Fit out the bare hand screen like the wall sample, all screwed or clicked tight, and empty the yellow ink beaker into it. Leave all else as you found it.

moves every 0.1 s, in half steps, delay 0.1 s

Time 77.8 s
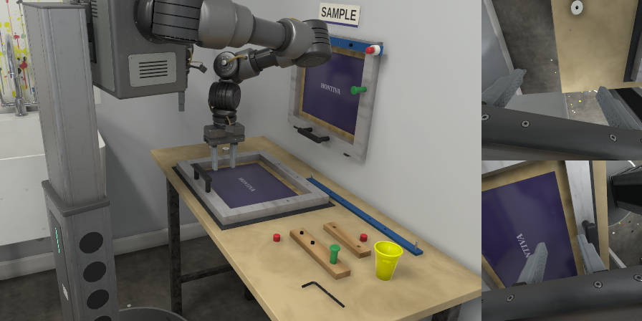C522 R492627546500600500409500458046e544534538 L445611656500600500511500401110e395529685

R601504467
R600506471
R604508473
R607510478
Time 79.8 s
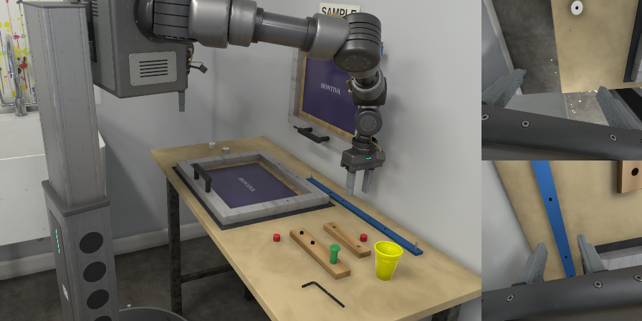C522 R585636529499600500410499457046e561527489 L445611656500600500511500401110e395529685

hold
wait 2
L498500498
hold
hold
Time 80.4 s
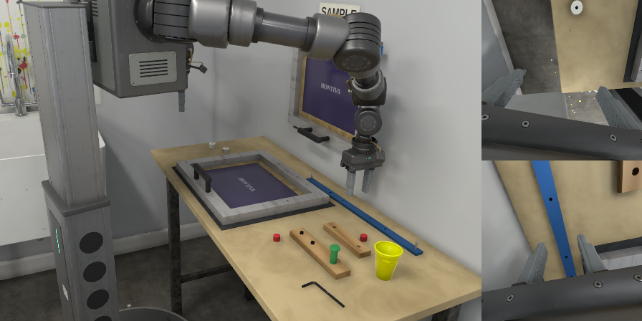C522 R585636529500600500410500457046e561527489 L445611656500600500511500401110e395529685

hold
R502524502
R504546503500498498500
R504558503
R506556503500498498500
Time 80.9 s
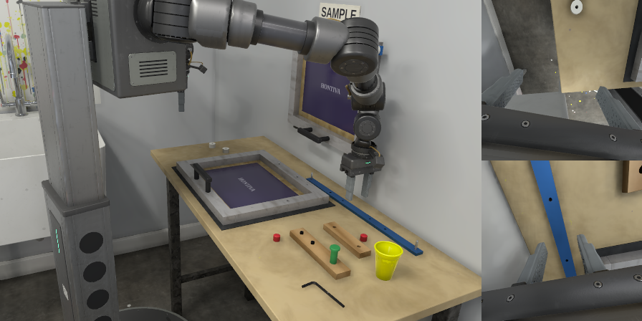C522 R586641530500600500410500457046e560531491 L445611656500600500511500401110e395529685

R502546500
R500532500
R498514500
hold
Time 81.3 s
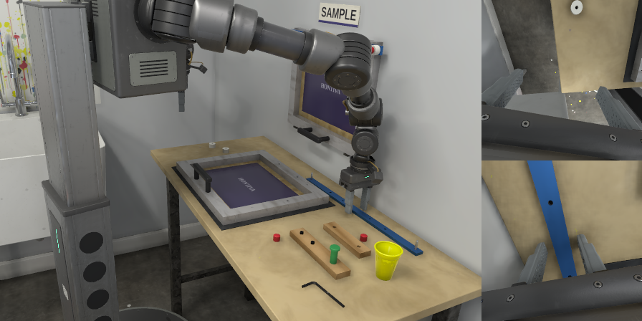C522 R586651530501600500410501456046e558539494 L445611656500600500511500401110e395529685

R500502500500500498460
R500502500500500498460
R500502500502500500460
R504504501502500500470
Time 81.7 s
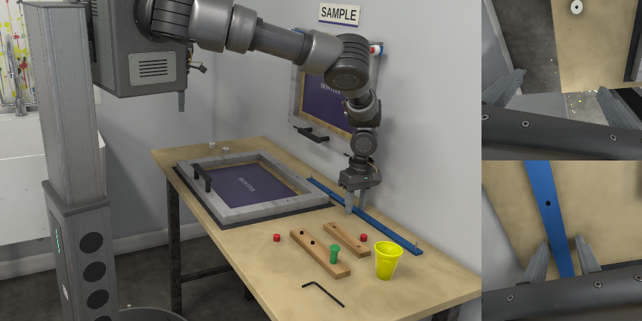C522 R586651530501600500410501456030e558539494 L445611656500600500511500401110e395529685

R502502500
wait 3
R502500500
R502496500
R502490500
R498480500
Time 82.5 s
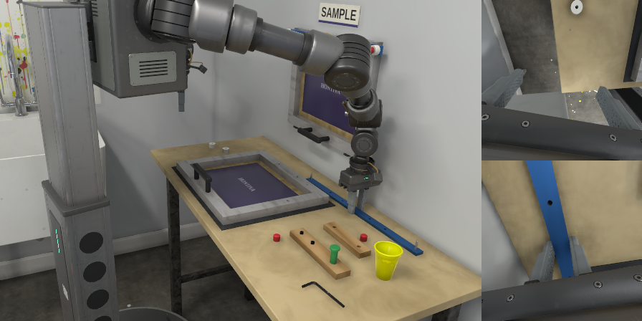C522 R586651530501600501410501456024e558539494 L445611656500600500511500401110e395529685

R482460499e511464484 L498500500
R464446496
R442452494500502502500
R424468495e503490458
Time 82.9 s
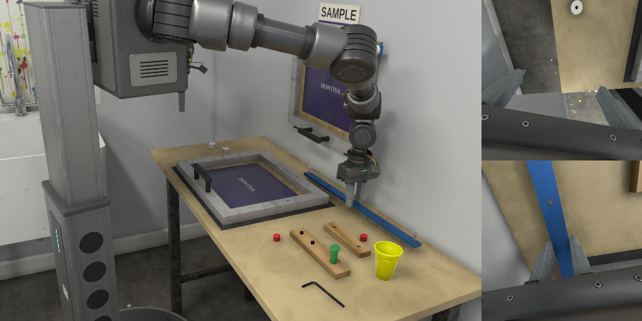C522 R583644530501600501410502456024e560532490 L445611656500600500511500401110e395529685

R419482508498502502500e499506480
R425490526e499506506
R435494550500500502500e499506532
R442496563e497508552
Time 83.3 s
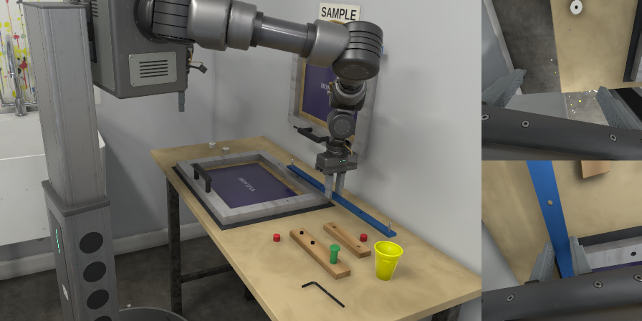C522 R567640532501600499409501458024e560531485 L445611656500600500511500401110e395529685

R451498573e495508564
R457498574e492508570
R459498574
R459498574
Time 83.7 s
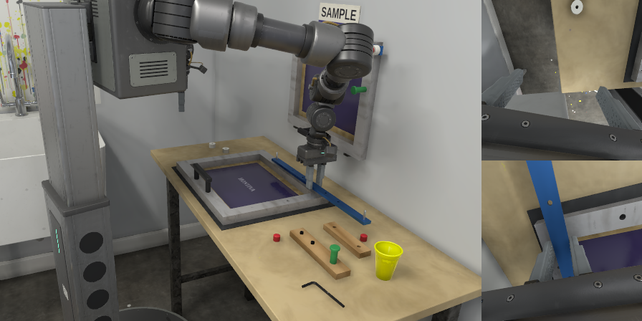C522 R556639546500600499409500457024e559533498 L445611656500600500511500401110e395529685

R459498574
R459498572
R468498557
R477498541
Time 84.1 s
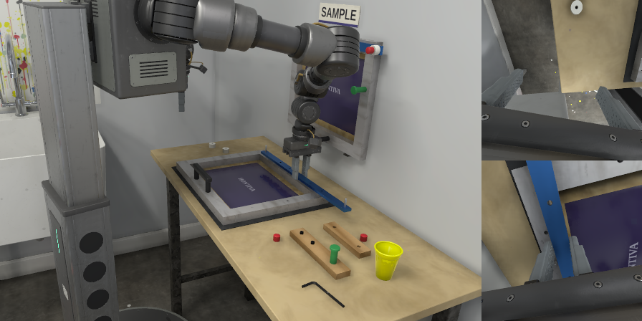C522 R547639562500600499410500457024e555536513 L445611656500600500511500401110e395529685

R488498522
R497498506502500500500
hold
hold
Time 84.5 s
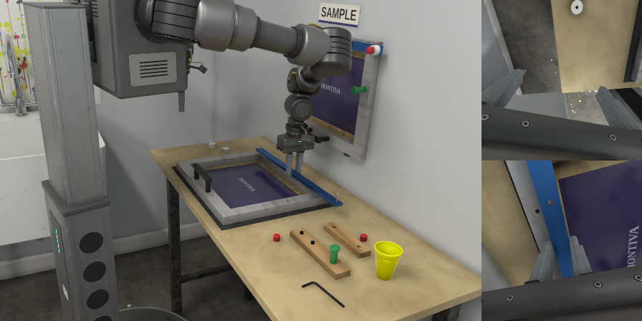C522 R544639568500600500410500457024e554537518 L445611656500600500511500401110e395529685

R496500522
R494502546e482498548
R494504560
R495504564
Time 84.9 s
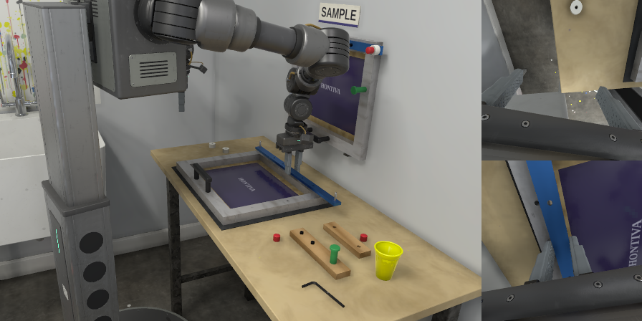C522 R543640573500600500410500457024e552537523 L445611656500600500511500401110e395529685

R492504558
R494502546
R497504528
R498508512
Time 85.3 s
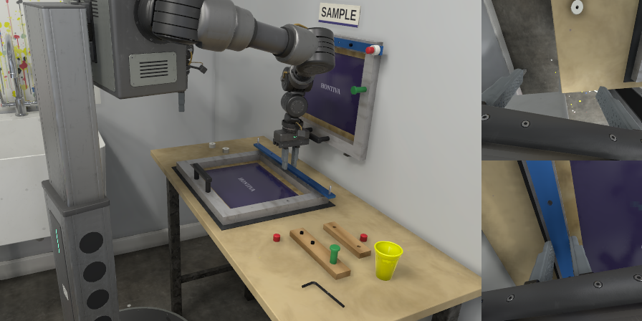C522 R542641585500600500410500457024e546538534 L445611656500600500511500401110e395529685

R499510504
R500510500
hold
hold
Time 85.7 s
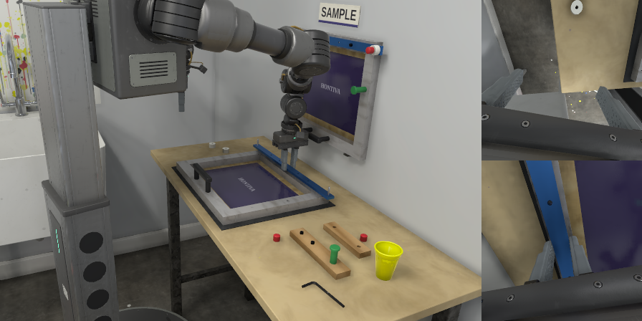C522 R542643587500600500410500457024e544540536 L445611656500600500511500401110e395529685

R500498500
hold
hold
R500504500
R500510500500500500512
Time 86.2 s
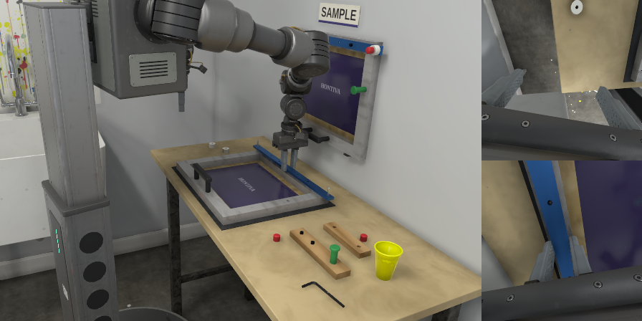C522 R542644587500600500410500457024e544541536 L445611656500600500511500401110e395529685

R498508498
hold
hold
hold
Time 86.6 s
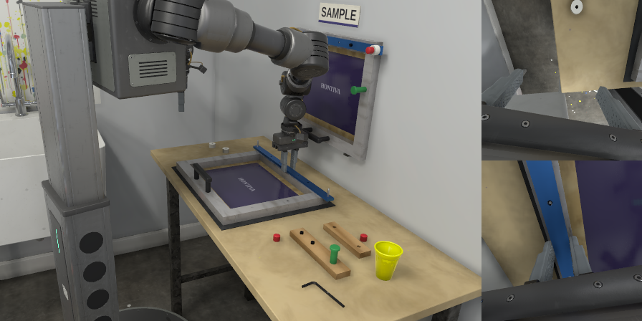C522 R542645587500600500410500457028e543541536 L445611656500600500511500401110e395529685

R496506497
hold
hold
hold
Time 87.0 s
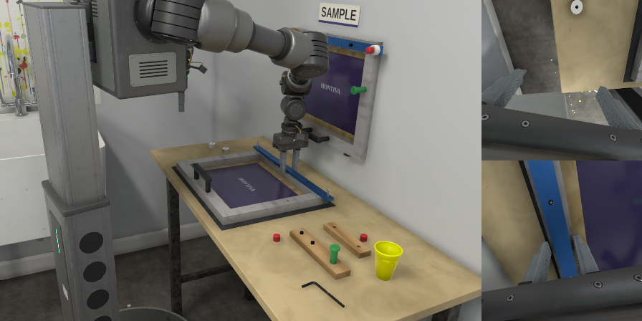C522 R542645587500600500410500457035e543541536 L445611656500600500511500401110e395529685

hold
R498492498
R497478493500500500491
R499468467
R499470433
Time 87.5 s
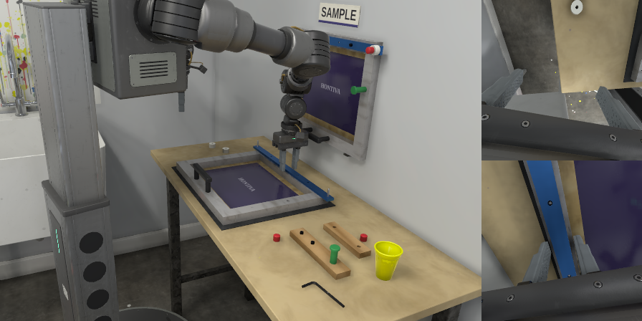C522 R542643586500600500410500457036e544540535 L445611656500600500511500401110e395529685

R502480407e546478421
R502490393
R501498389
R501500391
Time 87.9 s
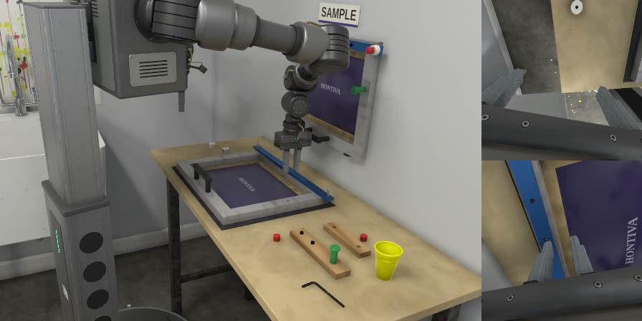C522 R542638568500600500410500457026e554535518 L445611656500600500511500401110e395529685

R501500391
R499502390
R499502388e512488405
R501502389e506488404
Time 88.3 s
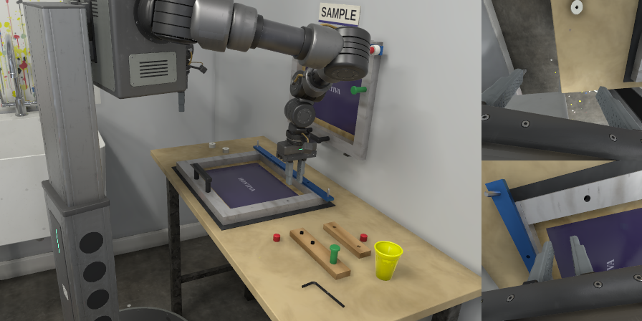C522 R542638545500600500410500457026e559535496 L445611656500600500511500401110e395529685

R501500391
R499500390
R499500388
R501502391
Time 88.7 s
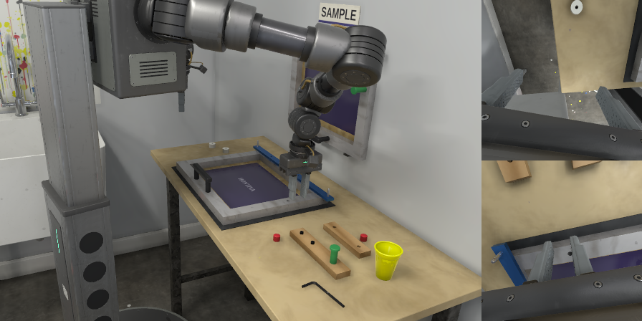C522 R542638521500600500410500457026e559533473 L445611656500600500511500401110e395529685

R502502395
R500500403
R499500425e475484433
R498500451e483488458
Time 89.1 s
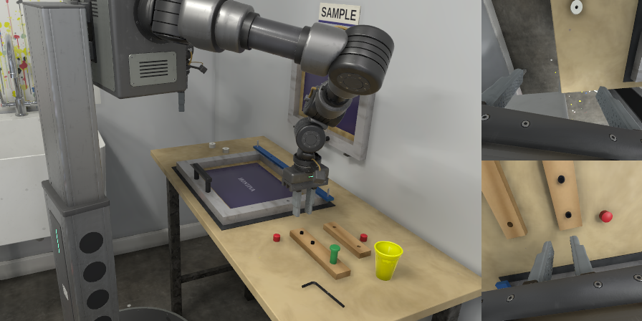C522 R542638498500600500410500457026e553531450 L445611656500600500511500401110e395529685

R502500478
hold
hold
R500500500
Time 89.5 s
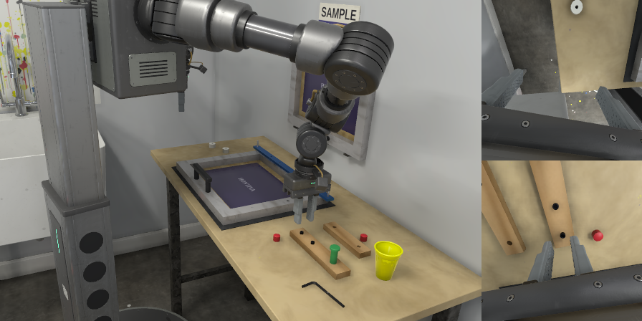C522 R542638491500600500410500457026e551529444 L445611656500600500511500401110e395529685

R500502498
R498522500
R496542501
R496544501
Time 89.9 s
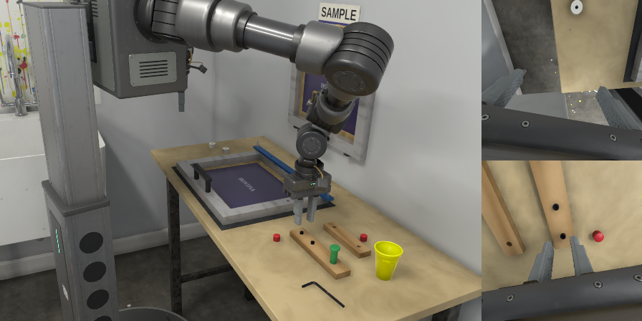C522 R542640491500600500410500457026e551530445 L445611656500600500511500401110e395529685

R500534500
R500520500
hold
R500502500500500500474
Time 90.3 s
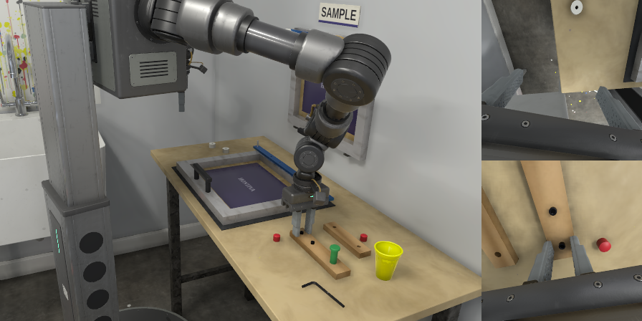C522 R541648491500600500410500457026e551535447 L445611656500600500511500401110e395529685

hold
hold
hold
R498502500
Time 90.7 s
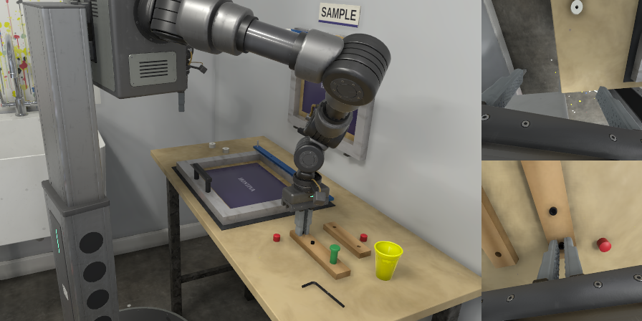C522 R542648491500600500410500457009e551535447 L445611656500600500511500401110e395529685

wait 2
R500496500
R500490500
R500482500
R499474506
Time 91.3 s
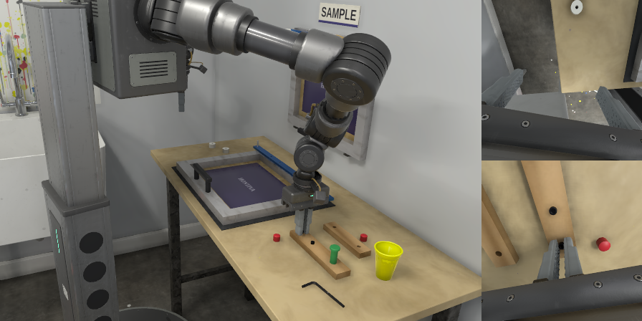C522 R541647491500600500410500457009e551534447 L445611656500600500511500401110e395529685

R497470532
R492470559
R491476586e532496583
R491484598e531504605
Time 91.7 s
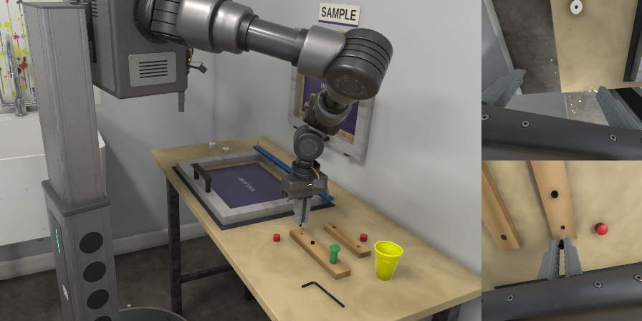C522 R541641498500600500409500457009e553532451 L445611656500600500511500401110e395529685

R490490606e528504610
R488494605
R488494604
R489494602
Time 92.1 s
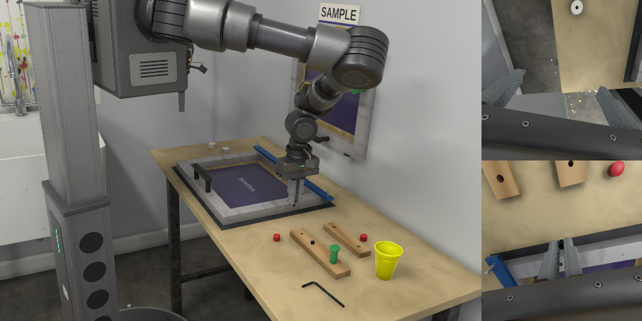C522 R539638520500600500410500457009e559533474 L445611656500600500511500401110e395529685

R488494604
R488496605
R488496605e488498604
R488494605
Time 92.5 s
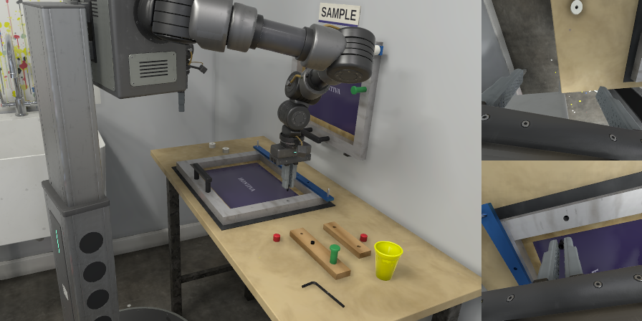C522 R536637542500600500410500457009e559535496 L445611656500600500511500401110e395529685

R488494604
R489494602
R490494604
R490494604 L500500500
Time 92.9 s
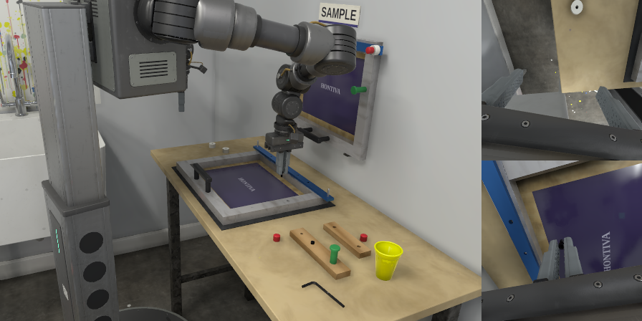C522 R534636565500600500410499457009e554535517 L445611656500600500511500401110e395529685

R488496604
R488496604e448496590
R488494604
R490494604
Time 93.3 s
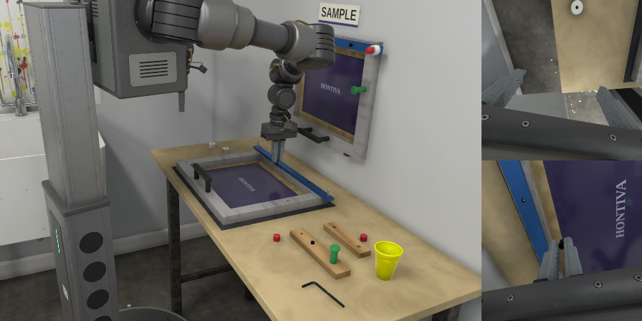C522 R532635587500600499409499457009e545535537 L445611656500600500511500401110e395529685

R489496600
R491496588
R492496568
R496498546
